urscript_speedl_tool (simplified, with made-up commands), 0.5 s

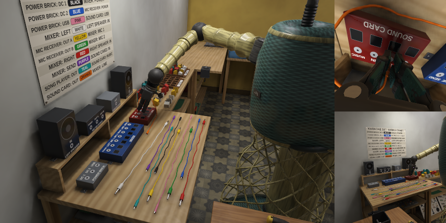R -141 681 1341, -37 92 11, -26 1 -96, 10. Base. Camera 762, 1 46 89, 100 -2 0

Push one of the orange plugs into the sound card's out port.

speedl(in_tool([0.004, 0.000, 0.013, 0.00, 0.00, 0.00]), a=5)
rq_move(255)
set_base([0.000, 0.000, 0.000])
